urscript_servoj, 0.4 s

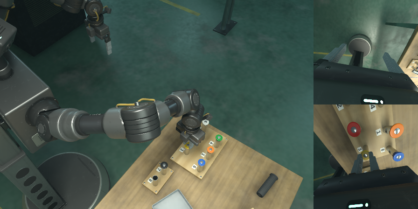R joints -31 126 6 96 -56 27 117, 440 -584 96, 0 0 -100, 0 -100 0, 20. L joints 153 -11 -133 91 -26 60 -156, 455 -31 288, 0 0 -100, 0 -100 0, 110. Torso joints 661. Camera -73 -904 1127, 44 43 -79, 70 -71 0
servoj([-0.5415, 2.2062, 0.0986, 1.6840, -0.9751, 0.4683, 2.0421]) # right
rq_move(209) # right
servoj([2.6672, -0.1895, -2.3217, 1.5923, -0.4523, 1.0441, -2.7244]) # left
rq_move(0) # left
set_torso([0.661])

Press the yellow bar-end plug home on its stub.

servoj([-0.5489, 2.2061, 0.0998, 1.6774, -0.9728, 0.4763, 2.0379]) # right
servoj([2.6653, -0.1924, -2.3237, 1.5859, -0.4525, 1.0487, -2.7260]) # left
